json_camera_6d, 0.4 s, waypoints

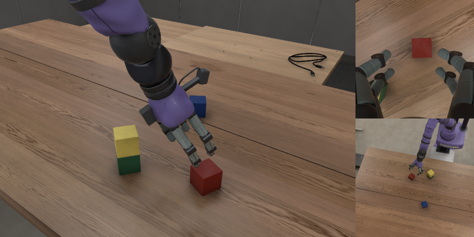R 24 50 614, 35 67 65, 49 46 -74, 77, tips 18 -46 146, 18 46 146, -18 47 146, -18 -46 146. Camera 480, 1 -85 -52
{"arm": {"position": [0.024, 0.050, 0.614], "rotation": [0.798, -0.577, 0.172, 0.493, 0.461, -0.738], "gripper": 0.077, "thumb": [0.018, -0.046, 0.146], "index": [0.018, 0.046, 0.146], "middle": [-0.018, 0.047, 0.146], "ring": [-0.018, -0.046, 0.146]}}

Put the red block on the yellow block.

{"arm": {"position": [0.048, 0.071, 0.621], "rotation": [0.779, -0.597, 0.190, 0.523, 0.453, -0.722], "gripper": 0.077, "thumb": [0.018, -0.046, 0.146], "index": [0.018, 0.046, 0.146], "middle": [-0.018, 0.046, 0.146], "ring": [-0.018, -0.046, 0.146]}}
